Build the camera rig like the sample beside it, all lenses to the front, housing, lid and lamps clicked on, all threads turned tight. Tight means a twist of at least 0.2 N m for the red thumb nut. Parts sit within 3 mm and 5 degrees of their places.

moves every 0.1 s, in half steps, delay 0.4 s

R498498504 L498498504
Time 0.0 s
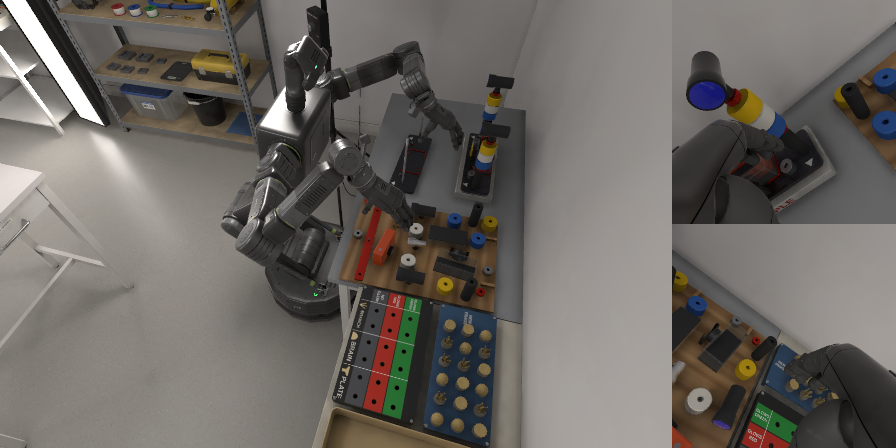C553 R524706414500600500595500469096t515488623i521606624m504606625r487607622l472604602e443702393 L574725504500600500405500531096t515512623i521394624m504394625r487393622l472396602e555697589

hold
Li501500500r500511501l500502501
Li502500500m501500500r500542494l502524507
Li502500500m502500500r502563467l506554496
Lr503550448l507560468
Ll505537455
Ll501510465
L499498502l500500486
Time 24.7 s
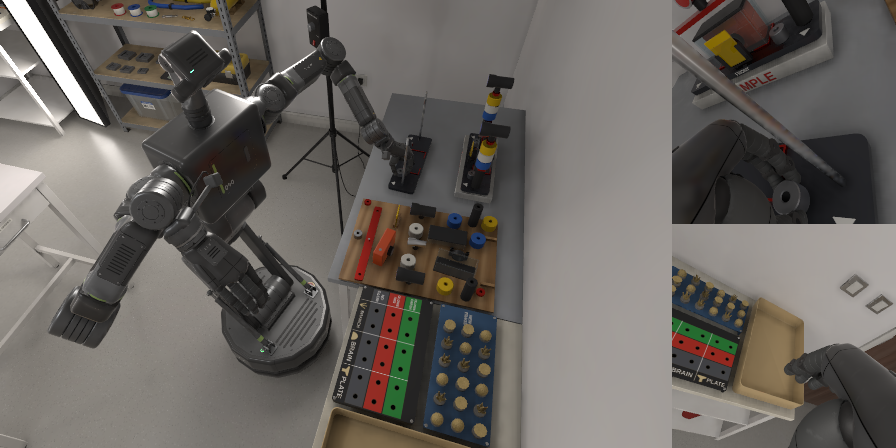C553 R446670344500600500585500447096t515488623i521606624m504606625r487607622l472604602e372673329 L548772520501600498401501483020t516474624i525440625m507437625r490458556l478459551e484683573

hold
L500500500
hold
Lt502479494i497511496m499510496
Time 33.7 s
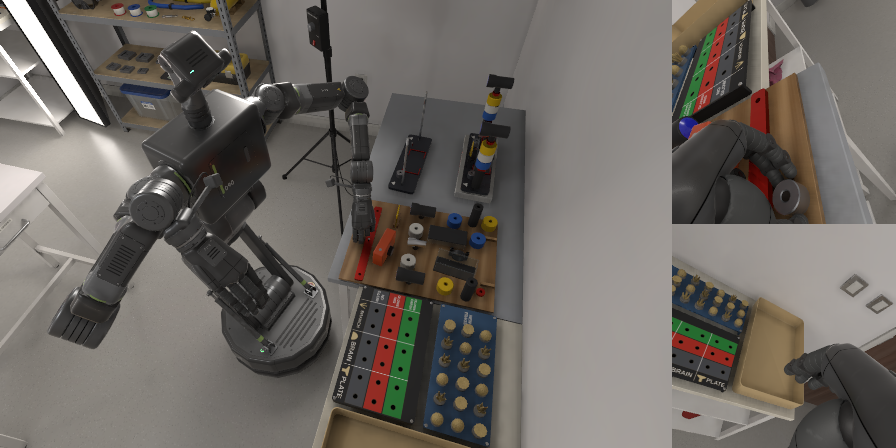C553 R446670344500600500585500447096t515488623i521606624m504606625r487607622l472604602e372673329 L505776451500600501500499600030t515477624i524431625m507433626r490460566l479461559e502706549

Lt501486497i499504498m499507497r500500499l500500499
Lt502477494i498508497m499510496r500500497l500500497
Lt502477493i499509497m499510496
Li499510497m500511496r500500497l501500497
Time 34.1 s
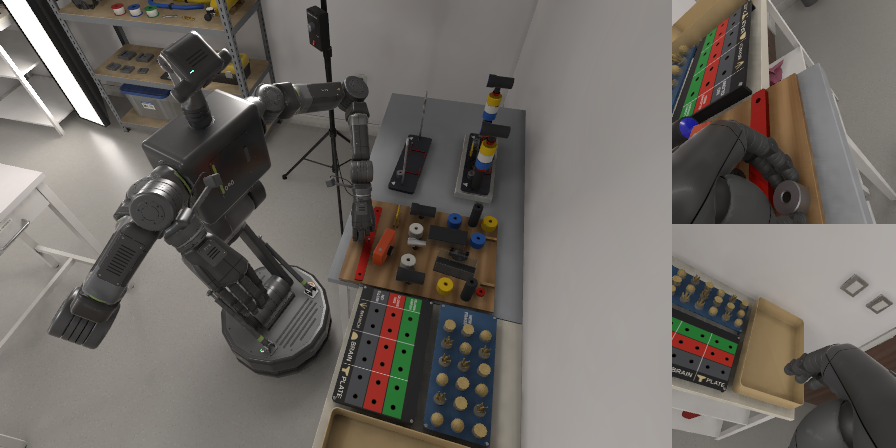C553 R446670344500600500585500447096t515488623i521606624m504606625r487607622l472604602e372673329 L505776451500600501500499600024t515476625i524436626m507437626r490460566l479461559e502706549

Li498511497r500500497l501499497
hold
Lr500500497l500500498
Ll500500498
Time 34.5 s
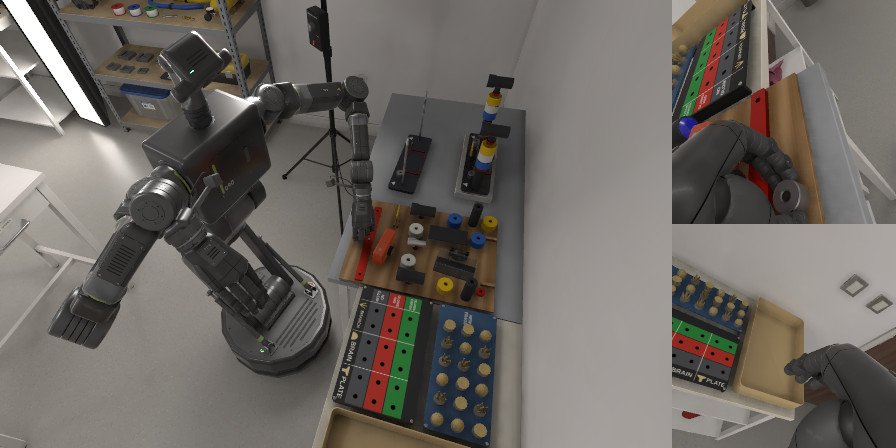C553 R446670344500600500585500447096t515488623i521606624m504606625r487607622l472604602e372673329 L505776451500600501500499600021t515473624i524437625m506438625r490460563l479461557e502706549

Lr500499497
hold
L499488502t501478493l500499499
L501466503r499499499
L505444509498494499500t502477493i498512496m499512495l500499499
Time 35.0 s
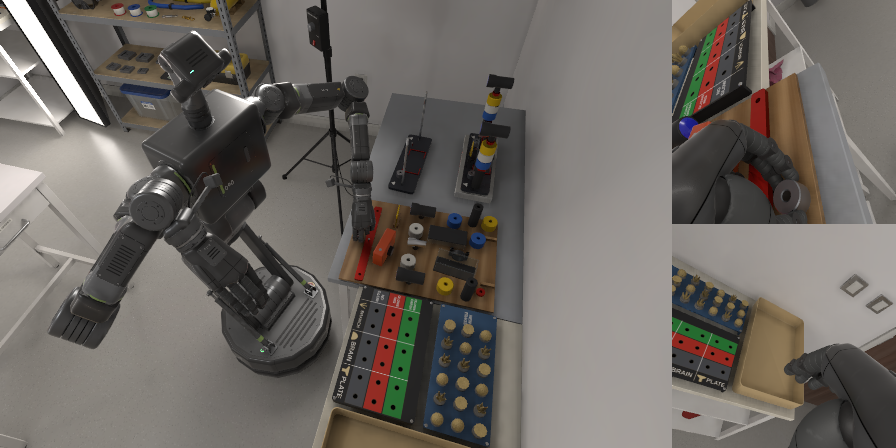C553 R446670344500600500585500447096t515488623i521606624m504606625r487607622l472604602e372673329 L505776451500600501500499600021t515474624i524437626m507438626r490460559l479460553e502706549

L509432518498484499500r500499499l500499499
L517432533500472500500t503474491i498514495m499513494r500499499
L521436544500462500500t503471490i498515495m499514494
L524442550500458500500r500499499
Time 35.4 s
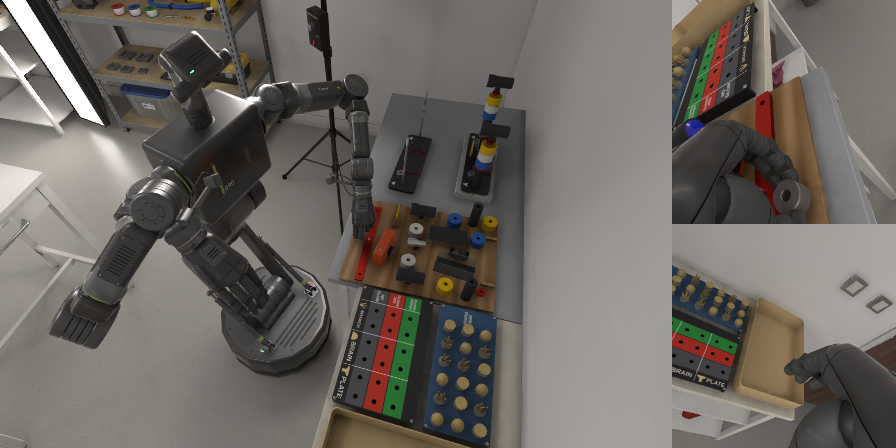C553 R446670344500600500585500447096t515488623i521606624m504606625r487607622l472604602e372673329 L506772451500600501499499600021t515473624i524437626m507438626r490459557l479459552e502704550

L526446551500458500500
L526448551500456500500
L526448551502456501500
L527446549500456500500
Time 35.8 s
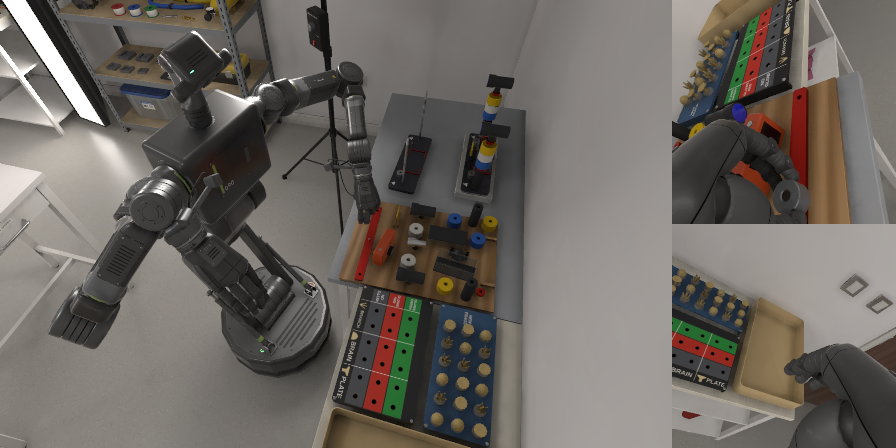C553 R446670344500600500585500447096t515488623i521606624m504606625r487607622l472604602e372673329 L509759459501600500478500597020t515473624i524437626m506438626r490458556l478458551e499697558

L527446549500456500500
L526448551500458500500
L526446551500456500500
L526446551500456500500
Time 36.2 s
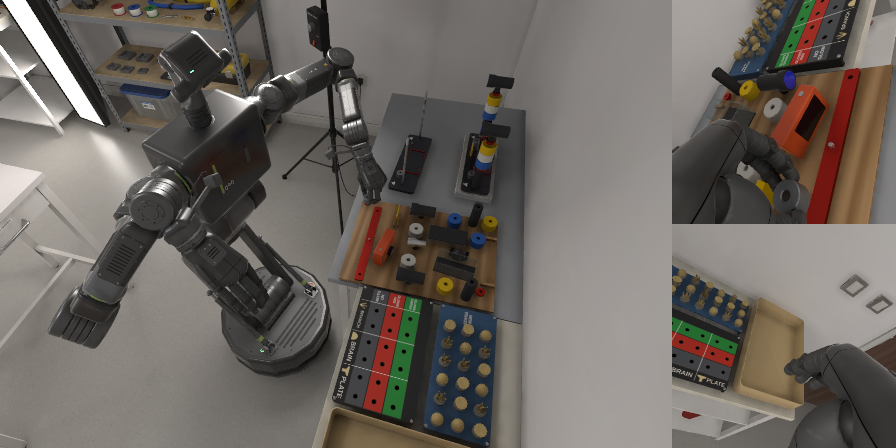C553 R446670344500600500585500447096t515488623i521606624m504606625r487607622l472604602e372673329 L515748469500600501448500586020t515473624i524437626m505438626r490457556l478458551e492689566

L524448550501458503500
L528446552502456501500
L527448549500456500500
L527448549500456500500
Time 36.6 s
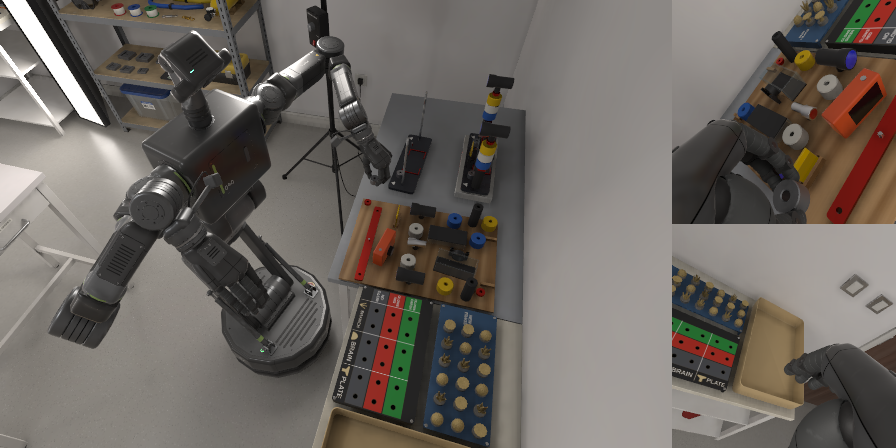C553 R446670344500600500585500447096t515488623i521606624m504606625r487607622l472604602e372673329 L521737480500600500424500565020t515473624i524437626m505438626r490457556l478458551e485682572

L527448549502458501500
L527448549502456501500
L526450551500456500500
L528460552500454500500
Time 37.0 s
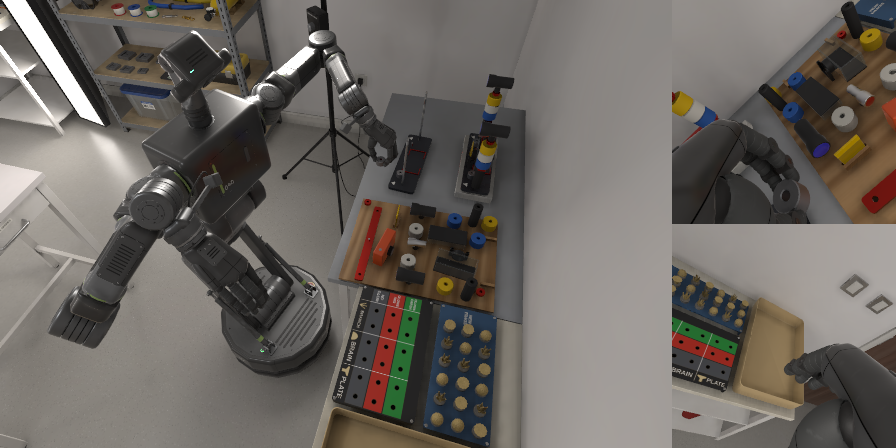C553 R446670344500600500585500447096t515488623i521606624m504606625r487607622l472604602e372673329 L526726491500600500407500538020t515473624i524437626m505438626r490457556l478458551e480678576

L529474554502454501500
L529490554502452501500e507508499
L529508554501452498500e504508497
L530524553501454498500
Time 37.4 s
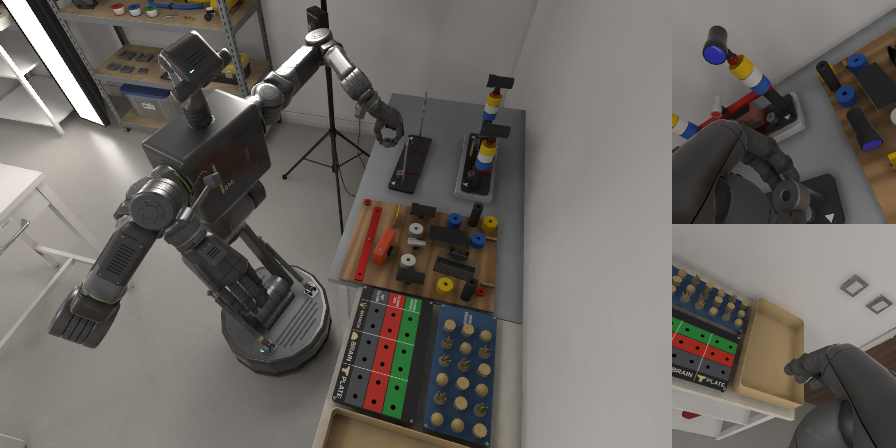C553 R446670344500600500585500447096t515488623i521606624m504606625r487607622l472604602e372673329 L532716502499600500400499507020t515473624i524437626m505438626r490457556l478458551e478677577

L528538552502456501500
L528542552502456501500
L526546551500456500500
L527546549500454500500
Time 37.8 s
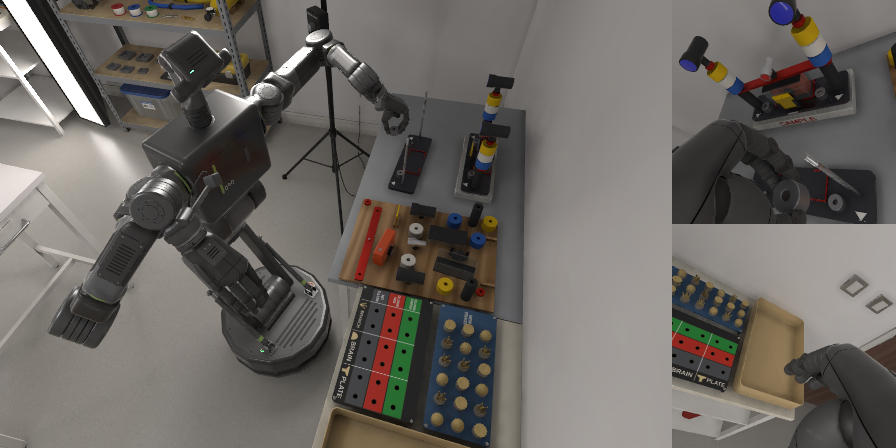C553 R446670344500600500585500447096t515488623i521606624m504606625r487607622l472604602e372673329 L538716513500600499404499472020t515473624i524437626m505438626r490457556l478458551e478677576

L525544548500456500500
L527544549503456499500t502472489i497516494
L526544551503456499500
L527542549500456500500
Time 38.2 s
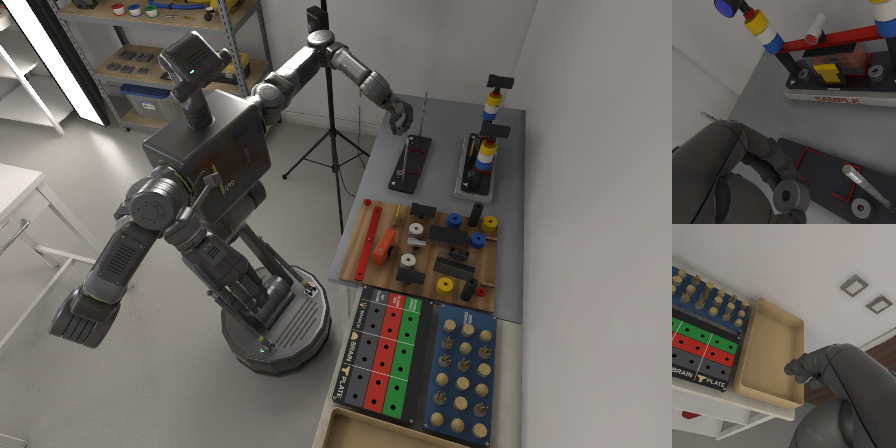C553 R446670344500600500585500447096t515488623i521606624m504606625r487607622l472604602e372673329 L544725524499600499418499443020t515473624i524437626m505438626r490457556l478458551e479678576

L526544551500456500500
L526544551500456500500
L526544551500454500500
L524544550500456500500
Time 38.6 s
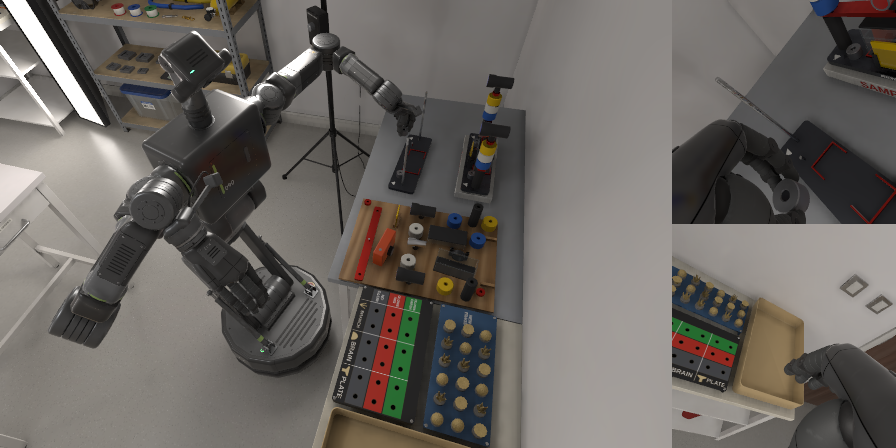C553 R446670344500600500585500447096t515488623i521606624m504606625r487607622l472604602e372673329 L550735535499600499441499420020t514473624i524437626m505438626r490457556l478458551e482680574

L524544550501456498500
L524542550501456498500
L526542551500456500500
L525544548502458501500
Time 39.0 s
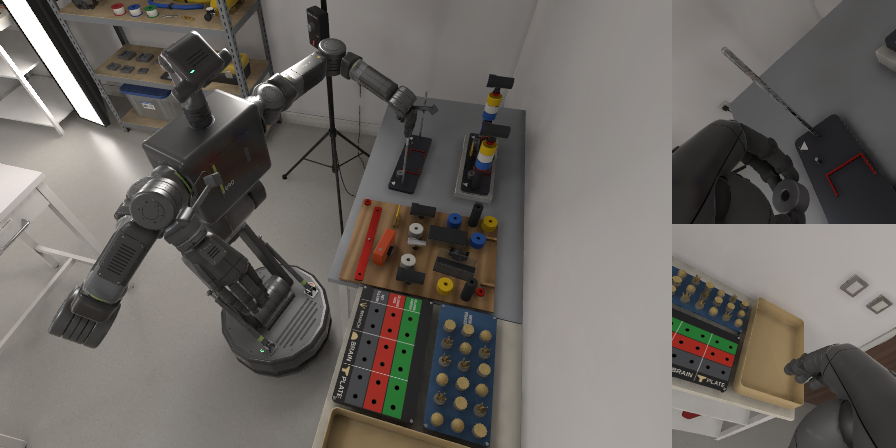C553 R446670344500600500585500447096t515488623i521606624m504606625r487607622l472604602e372673329 L555745546499600498470498405020t514473624i524437626m505438626r490457556l478458551e486683571

L523548545503460499500e532524467
L517548533501470498500
L511544519501482498500
L503536508
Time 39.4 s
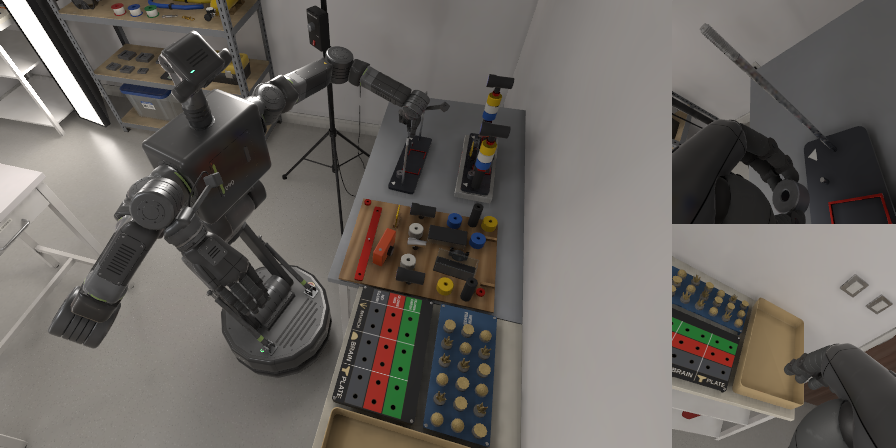C553 R446670344500600500585500447096t515488623i521606624m504606625r487607622l472604602e372673329 L561755557499600498501498400020t514473624i524437626m505438626r490457556l478458551e491688567

L499516502500498500500
hold
hold
hold
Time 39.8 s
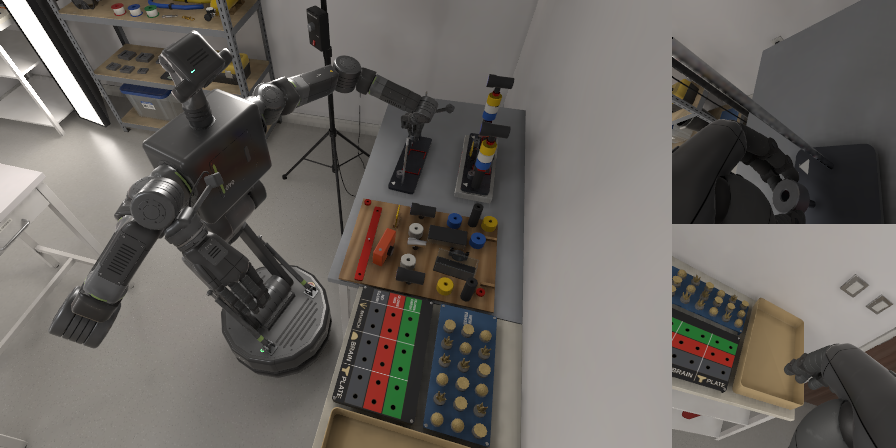C553 R446670344500600500585500447096t515488623i521606624m504606625r487607622l472604602e372673329 L564766563500600499520499402020t514473624i524437626m505438626r490457556l478458551e497693561

hold
L497496496
L497494496
hold
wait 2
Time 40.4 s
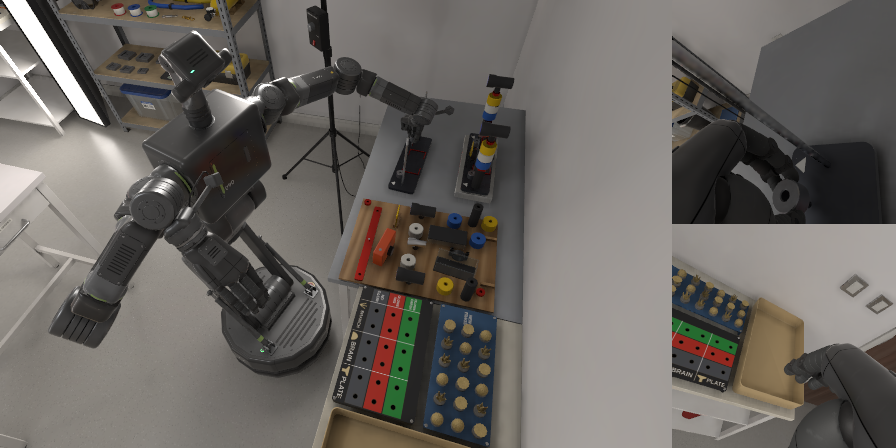C553 R446670344500600500585500447096t515488623i521606624m504606625r487607622l472604602e372673329 L564767564500600499521499402020t514473624i524437626m505438626r490457556l478458551e497694560

L496504498502500501500
L496512500504500502500
L496514500
L497512501
L498510499
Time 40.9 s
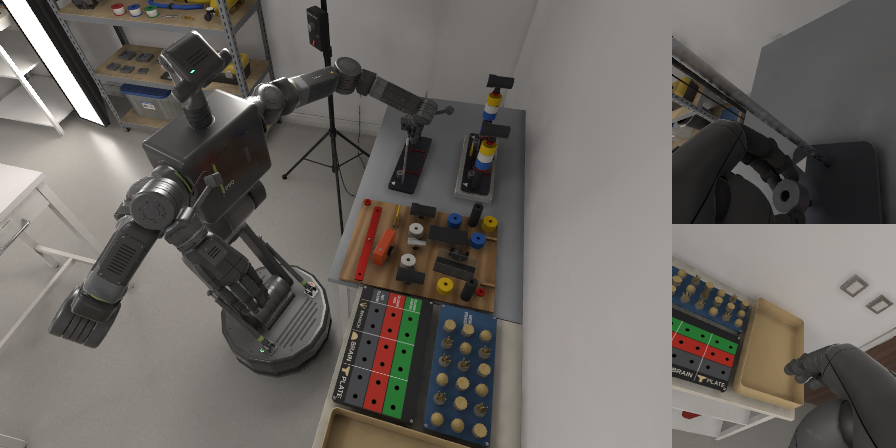C553 R446670344500600500585500447096t515488623i521606624m504606625r487607622l472604602e372673329 L564767563500600499521499402020t514473624i524437626m505438626r490457556l478458551e497694560

L498510499
hold
hold
hold
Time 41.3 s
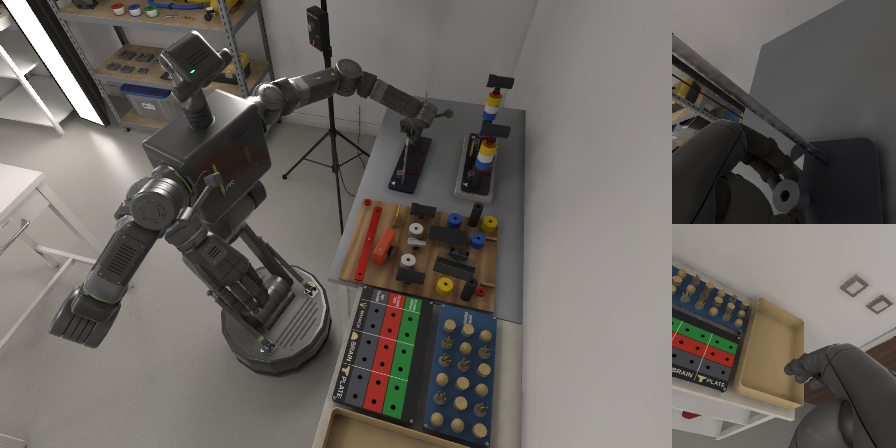C553 R446670344500600500585500447096t515488623i521606624m504606625r487607622l472604602e372673329 L564770564499600500521501402020t514473624i524437626m505438626r490457556l478458551e498695559

L498502499
L498510499
L499512497
L499508497
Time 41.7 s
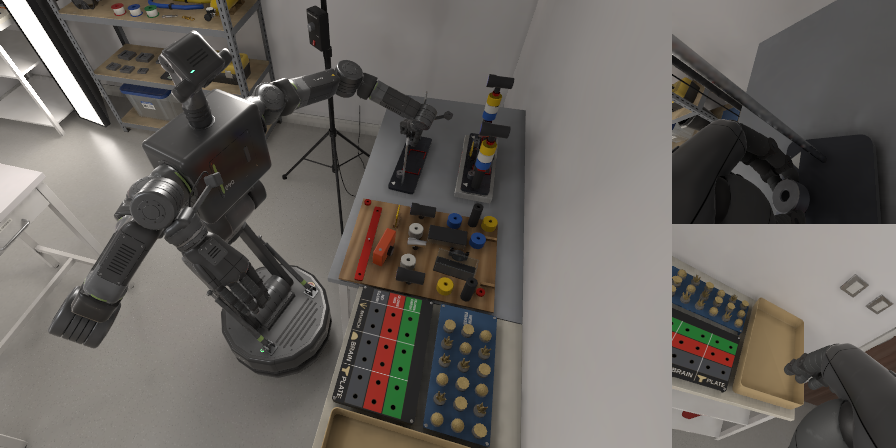C553 R446670344500600500585500447096t515488623i521606624m504606625r487607622l472604602e372673329 L564772564499600500521501402020t514473624i524437626m505438626r490457556l478458551e498696558

L498504499501500498500t503473490i497517493
hold
hold
Lt502478494i498513496m500510496
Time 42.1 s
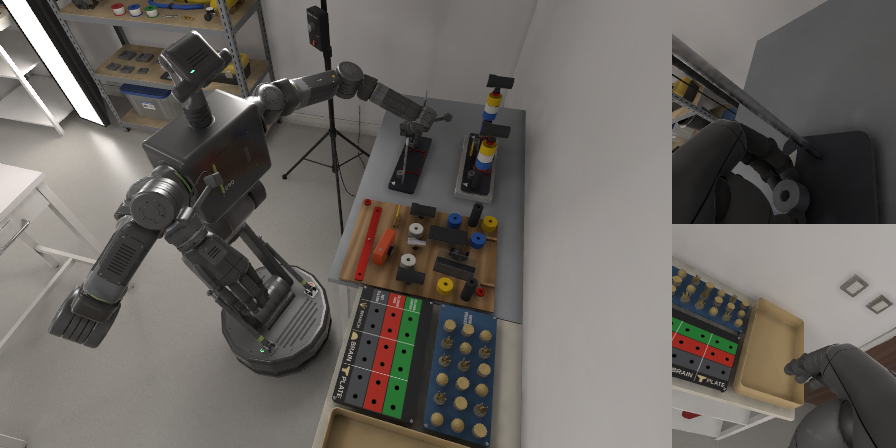C553 R446670344500600500585500447096t515488623i521606624m504606625r487607622l472604602e372673329 L564774564499600500521501402020t514473624i524437626m505438626r490457556l478458551e498697558

Lt501493499i499504499m500504499
Lt500501500i500499500m500499500
Li500499500
L499498497t500501500i500498500m500498500
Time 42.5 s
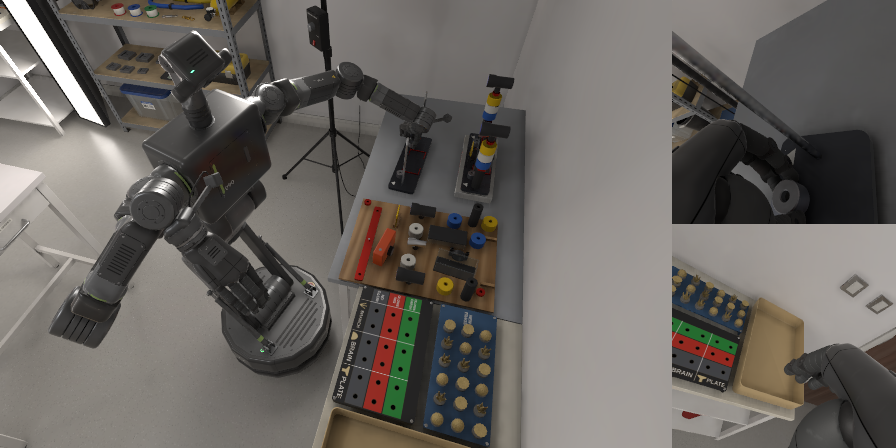C553 R446670344500600500585500447096t515488623i521606624m504606625r487607622l472604602e372673329 L564775564499600501521501402020t514473624i523437625m505439626r490457556l478458551e498697558

Lt500502500i500498500m500498500
Lt500505500i500495500m500493500r500501501l500501501
Lt501509500i500491500m500489499r500503503l501502503
Lt501510500i500493500m501491499r500502506l501502505
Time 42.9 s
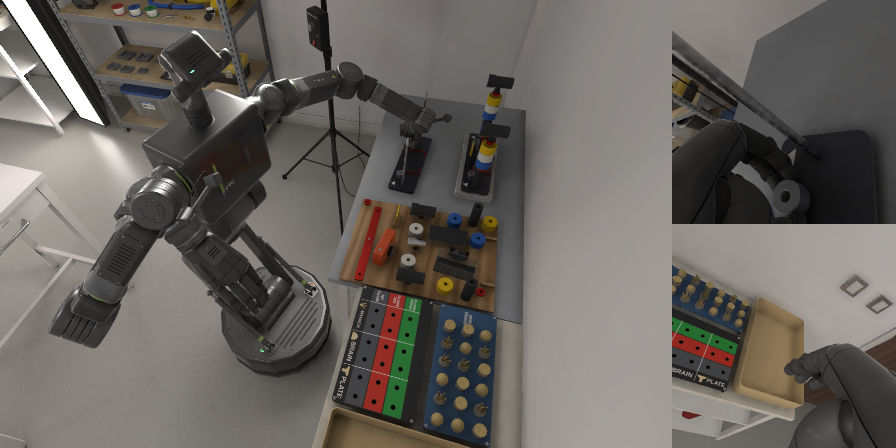C553 R446670344500600500585500447096t515488623i521606624m504606625r487607622l472604602e372673329 L564774564499600501521501402024t514475624i523435626m505437626r490457556l478458551e498697558

Lt500509500r500501504
Lt500508500m501499500r500500503
Lt499508500r500499504l500500502
Lr500500504
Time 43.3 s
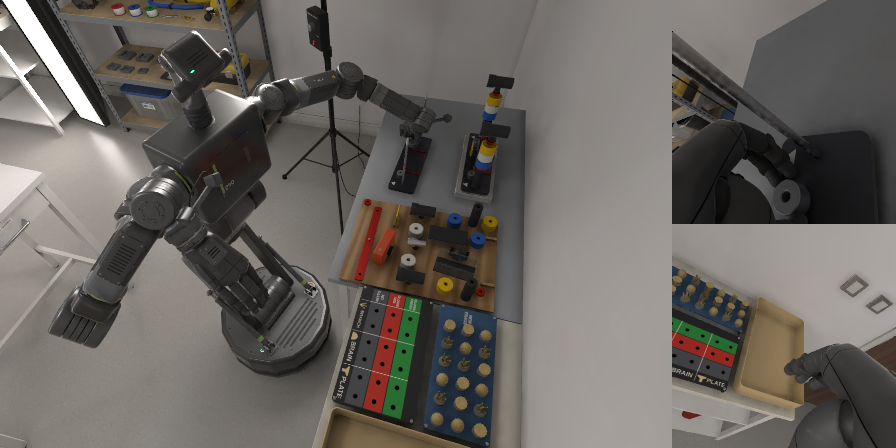C553 R446670344500600500585500447096t515488623i521606624m504606625r487607622l472604602e372673329 L564774564500600501521501402035t515478624i523428626m505428626r490460558l479460553e498697558

Lt499508501r500500502l500500502
Lt498507501r500500502l500500502
L498496495t498507501
Lt498507501
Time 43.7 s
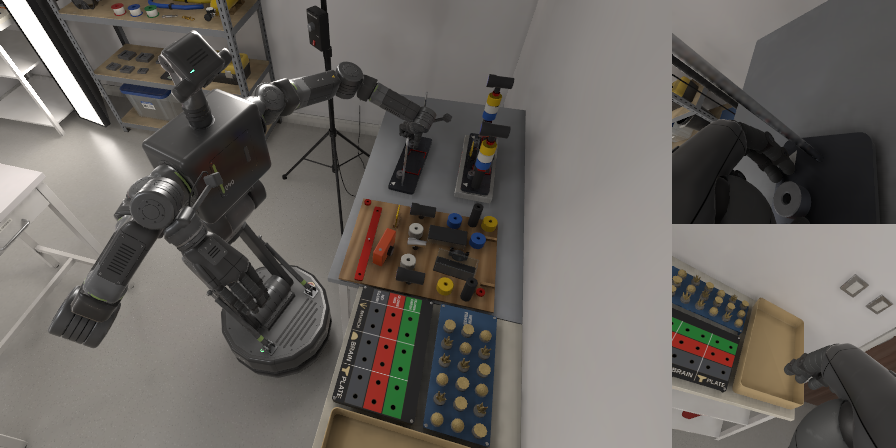C553 R446670344500600500585500447096t515488623i521606624m504606625r487607622l472604602e372673329 L564774564500600501521501402040t516481623i523426626m506425625r490459563l479461557e498697558

hold
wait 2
L500500496t497506500
hold
L498492495
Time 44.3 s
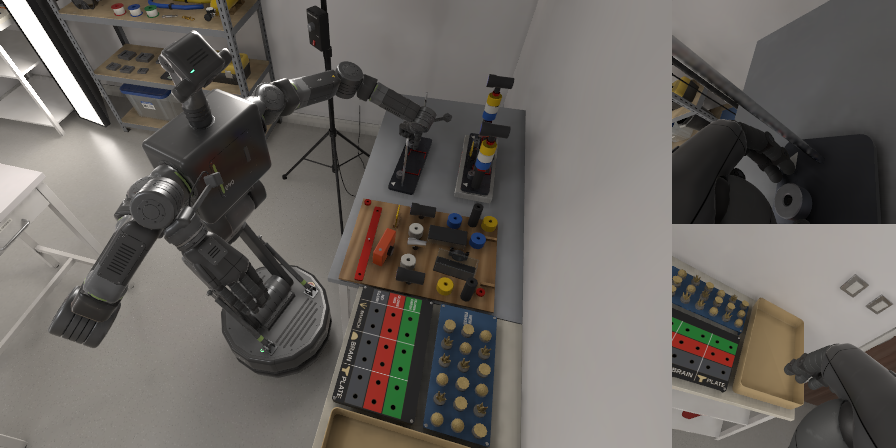C553 R446670344500600500585500447096t515488623i521606624m504606625r487607622l472604602e372673329 L564774564500600501521501402042t516483624i523426626m506425625r490459566l478461559e498697558

L498472495
L499446497t498510500i500495500m500495500
L497416501t501508500i500489500m500490500
L498396499t502510500i500485500m500485500
L498388499t502512500i500483500m500483500
L498384499t501512500i500485500m500485500
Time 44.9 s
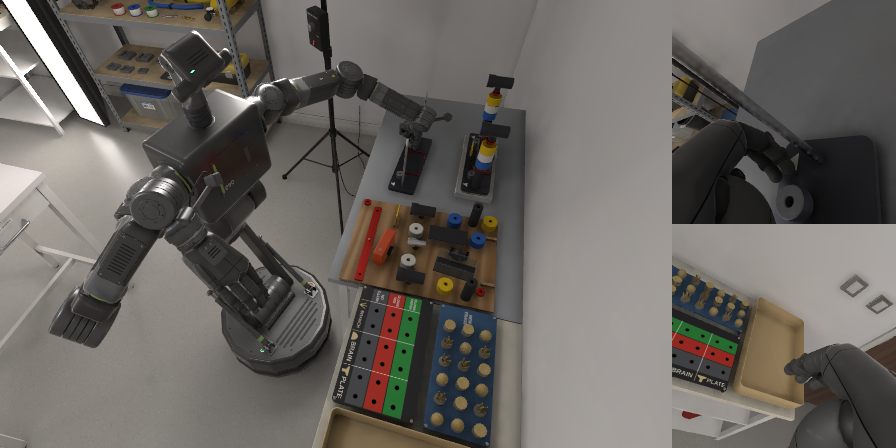C553 R446670344500600500585500447096t515488623i521606624m504606625r487607622l472604602e372673329 L564772563499600501521501402046t514487625i523426626m506425625r490459566l478461559e498696558

L498384499t500507500
L498394499
L498420499
L499446497e504482500
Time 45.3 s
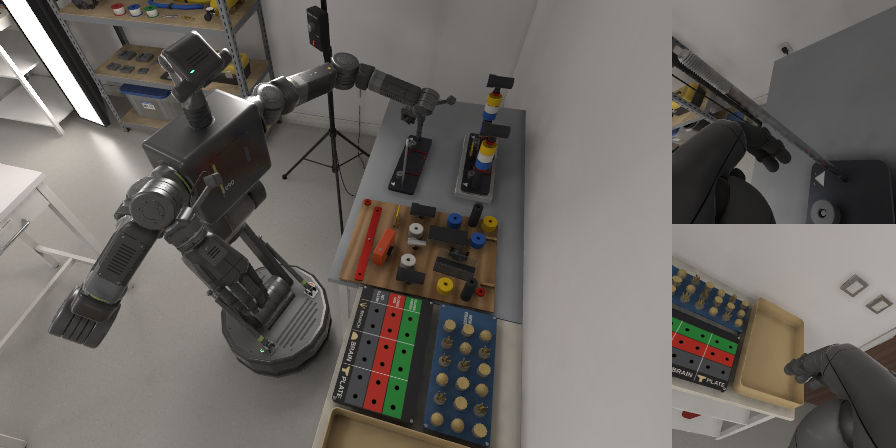C553 R446670344500600500585500447096t515488623i521606624m504606625r487607622l472604602e372673329 L564752563500600501521501402074t515499625i523409626m506410626r490459566l478461559e496690562

L501458494502502501500e505476498
Re497498501 L500460496e503468499
L500460496499502502500
L499456493499506502500
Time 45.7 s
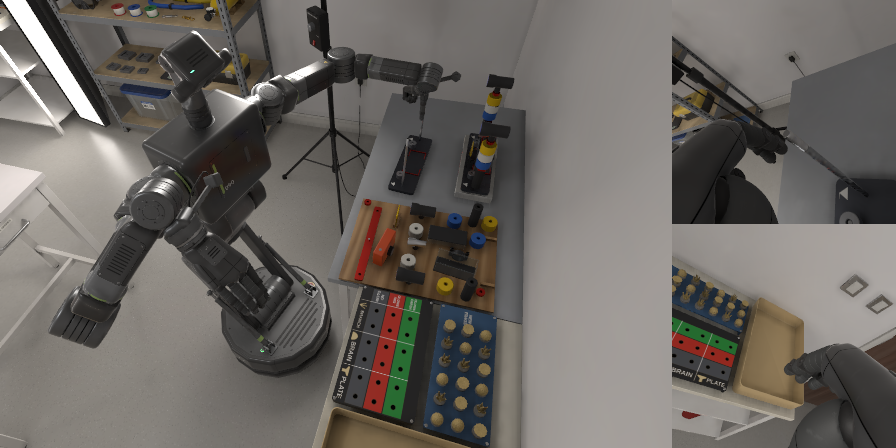C553 R446670344500600500585500447096t515488623i521606624m504606625r487607622l472604602e372673329 L564731564500600501521501402091t515506625i523400626m506401625r490459566l478461559e495686564

L499452484499512502500
L500446478500514500500e497460496
L500450469499522502500e497454496
L500460455500534504500
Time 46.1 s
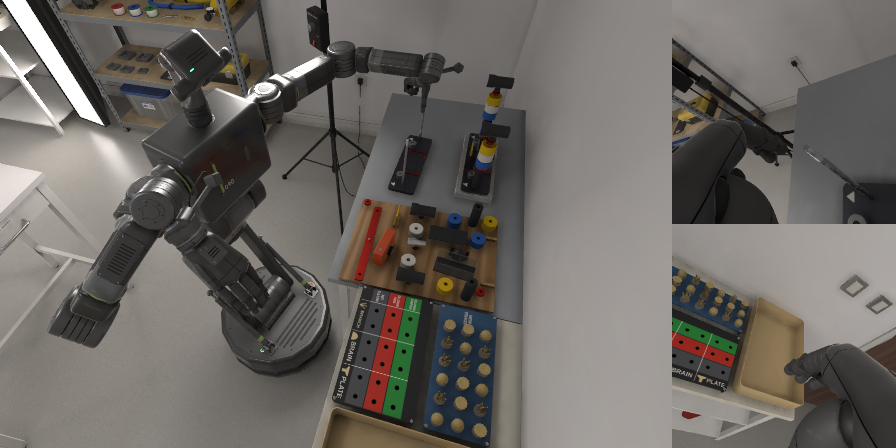C553 R446670344500600500585500447096t515488623i521606624m504606625r487607622l472604602e372672329 L564723563499600501520501402091t515506625i523400626m506401625r490459566l478461559e495681563

L502474441502544505500
L503490435501548507500
L503494435501550507500
L503496435502550505500
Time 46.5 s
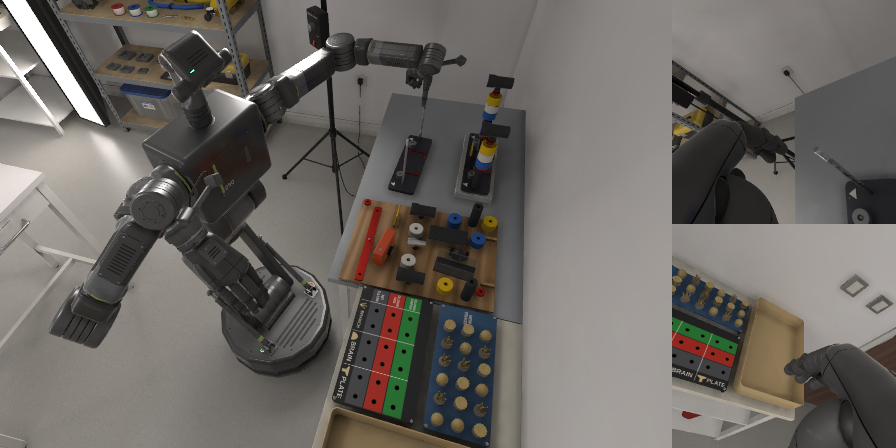C553 R446670344500600500585500447096t515488623i521606624m504606625r487607622l472604602e373673329 L564714559498600501509501400091t515506625i523400626m506401625r490459566l478461559e495673563

L503496435502548505500
L504496433502548505500
L502496432502550505500e507488490
L501498434502548505500e504486493
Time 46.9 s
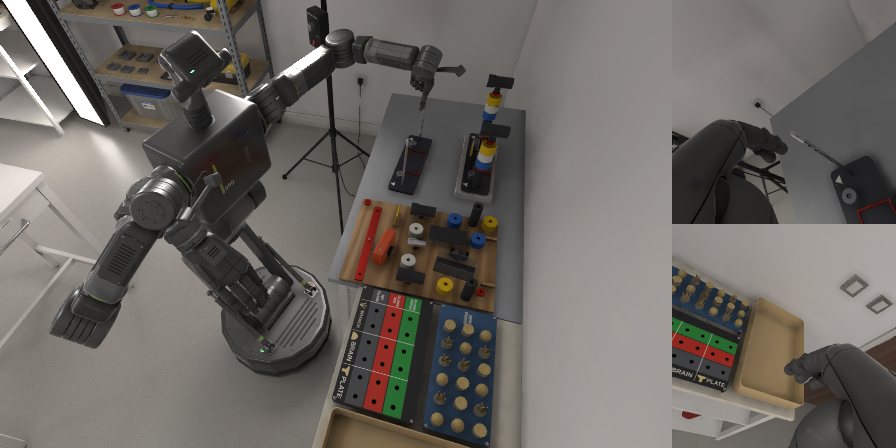C553 R446670344500600500585500447096t515488623i521606624m504606625r487607622l472604602e373673329 L565710546494600503475501403091t515506625i523400626m506401625r490459566l478461559e495671562

L501496436503548504500
L501496434503548504500
L503496435504548504500
L503496435504548504500
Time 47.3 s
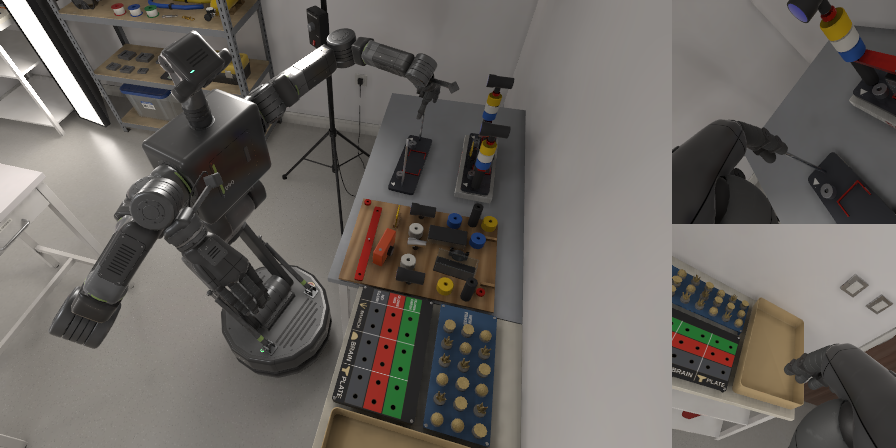C553 R446670344500600500585500447096t515488623i521606624m504606625r487607622l472604602e373673329 L566710532491599508443501418091t515506625i523400626m506401625r490459566l478461559e497670561

L501498434505550503500
L501498436505550503500
L501496436504548502500
L501498436504548500500e507484486
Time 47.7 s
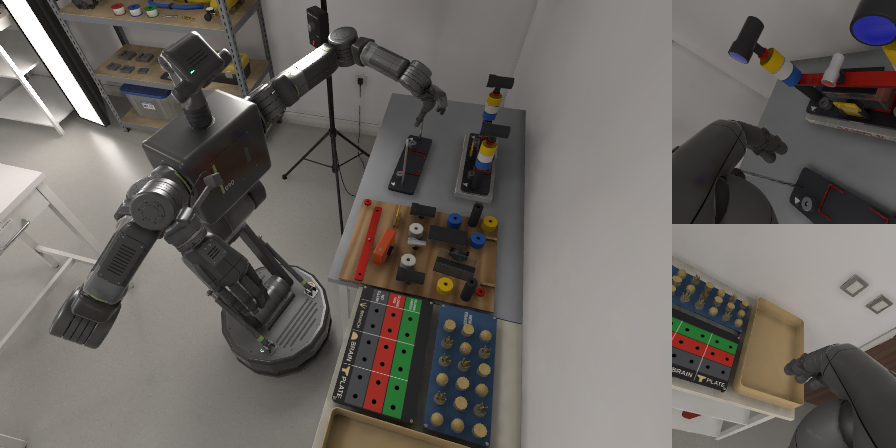C553 R446670344500600500585500447096t515488623i521606624m504606625r487607622l472604602e373673329 L566710519492599513418501443091t515506625i523400626m506401625r490459566l478461559e498667558

L501502436504550500500e507484486
L499504435506548501500e510492485
L500512437504548500500e512502484
L501518436505548498500e513502482
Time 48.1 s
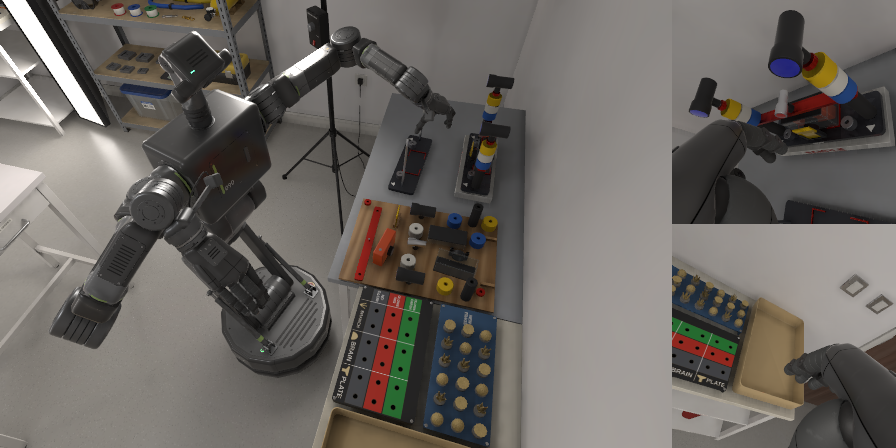C553 R446670344500600500585500447096t515488623i521606624m504606625r487607622l472604602e373673329 L567709505495598520403500476091t515506625i523400626m506401625r490459566l478461559e500666555

L502524438505548498500e512502484
L499528439505546498500e512504484
L499530439504546497500e511500483
L501530440504546497500e512502481
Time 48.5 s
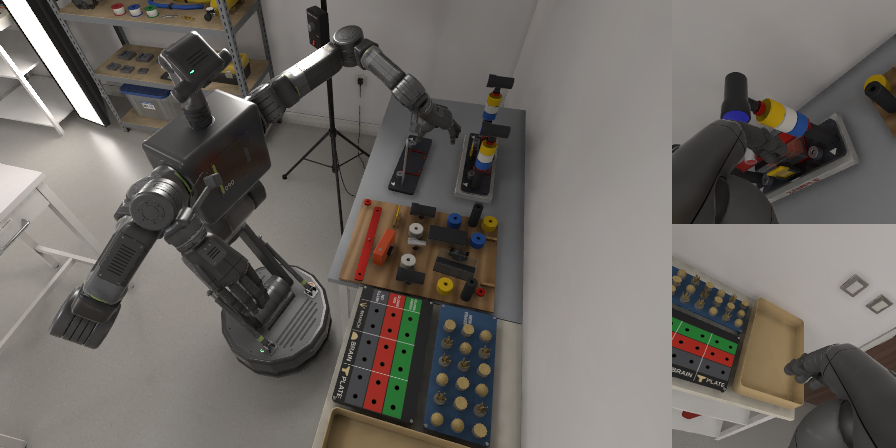C553 R446670344500600500585500447096t515488623i521606624m504606625r487607622l472604602e373673329 L568711492503597525401500511091t515506625i523400626m506401625r490459566l478461559e503664552

L500530442504546497500
L500532442504546496500
L500532442503546495500
L500532442503546495500
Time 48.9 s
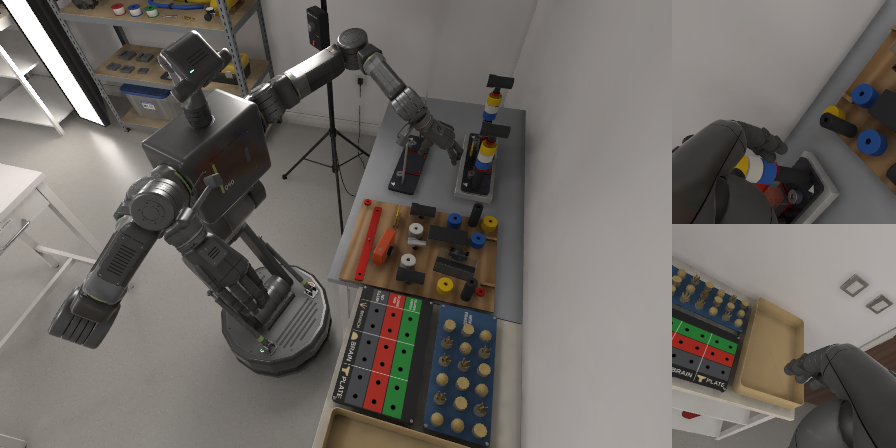C553 R446670344500600500585500447096t515488623i521606624m504606625r487607622l472604602e372673329 L568717479513596526410500544091t515506625i523400626m506401625r490459566l478461559e505664548

L500532442502548496500
L500532442503548495500
L500532442503546495500e516506468
L500532442503546495500e516504463
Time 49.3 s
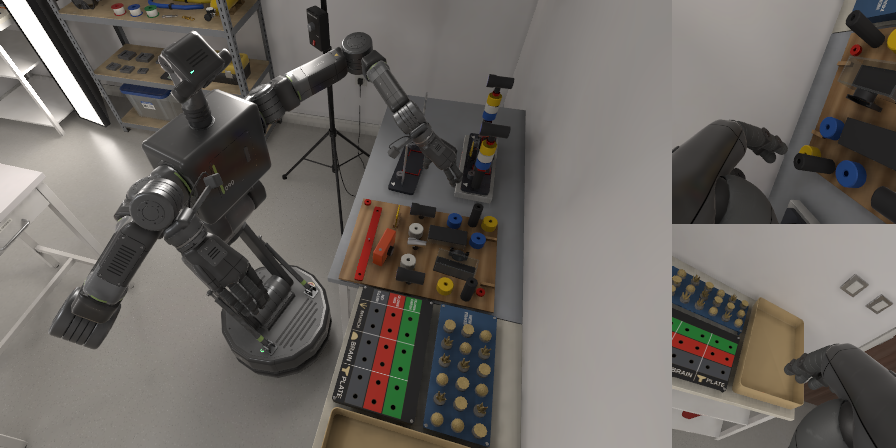C553 R446670344500600500585500447096t515488623i521606624m504606625r487607622l472604602e373673329 L569724466524594523430500571091t515506625i523400626m506401625r490459566l478461559e509666543

L500532442501548494500e517512461
L499534444501548494500e517522461
L502530443499546493500e517528461
L501532445499546493500e515532461
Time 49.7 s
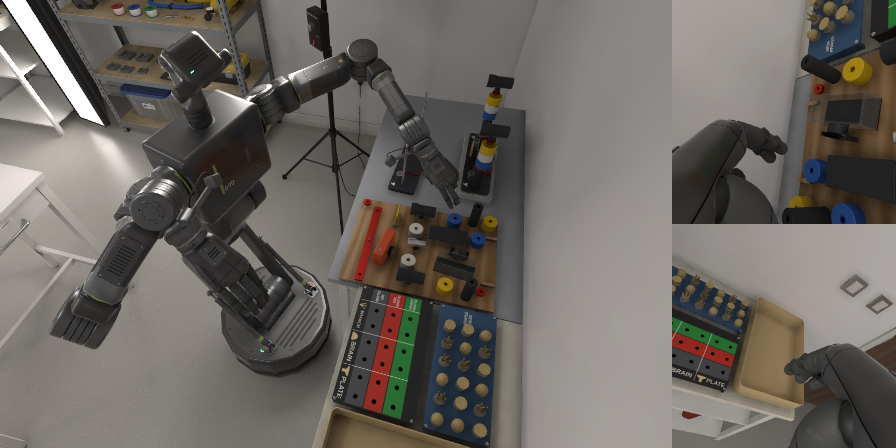C553 R446670344500600500585500447096t515488623i521606624m504606625r487607622l472604602e372673329 L570731453534593516458500591090t515506625i523400626m506401625r490459566l478461559e512668537

L501532445499548493500
L501534445499548493500
L504534446498546495500
L509540451498542495500
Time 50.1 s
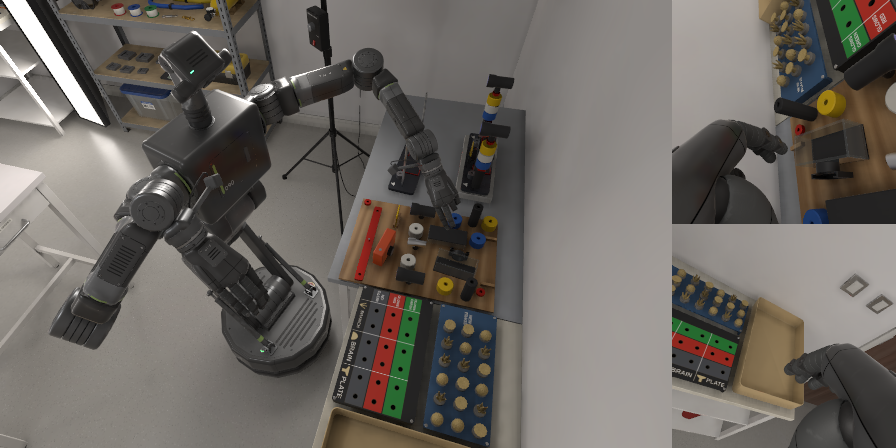C553 R446670344500600500585500447096t515488623i521606624m504606625r487607622l472604602e372673329 L571738440541591504491500600090t515506625i523400626m506401625r490459566l478461559e516671528

L513546460500532496500
L518548473499518497500
L518540487499506497500
hold
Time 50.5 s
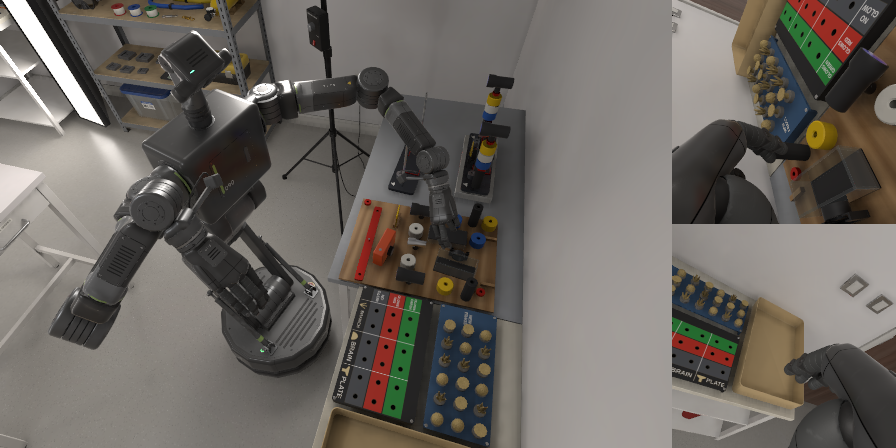C553 R446670344500600500585500447096t515488623i521606624m504606625r487607622l472604602e372673329 L572746428543590489524500597090t515506625i523400626m506401625r490459566l478461559e518682519

L502502501
hold
hold
hold
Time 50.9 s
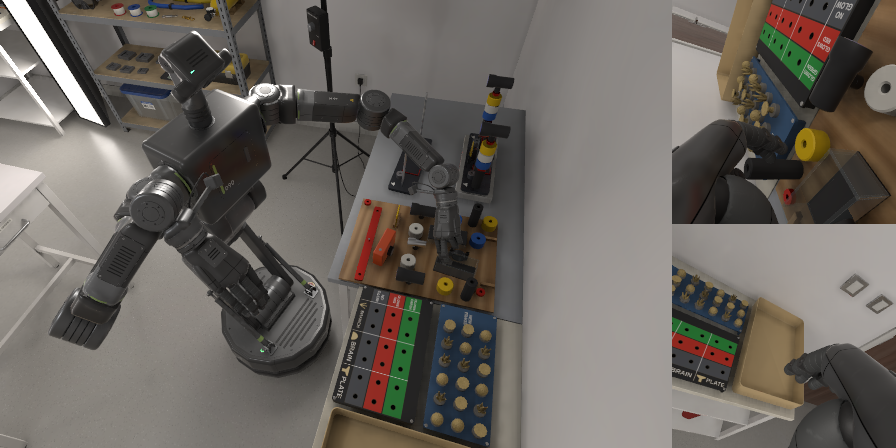C553 R446670344500600500585500447096t515488623i521606624m504606625r487607622l472604602e372673329 L575756421542589482538500592090t515506625i523400626m506401625r490459566l478461559e519693508

hold
L498498504
L498498504
hold
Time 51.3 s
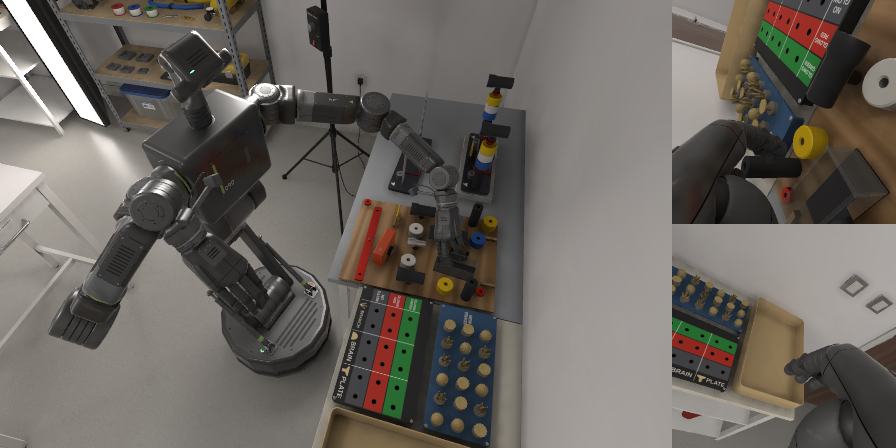C553 R446670344500600500585500447096t515488623i521606624m504606625r487607622l472604602e372673329 L576756421543589482538500592090t515506625i523400626m506401625r490459566l478461559e519694508

hold
L504510500
L510522498
L515532496
L518536495498502499500
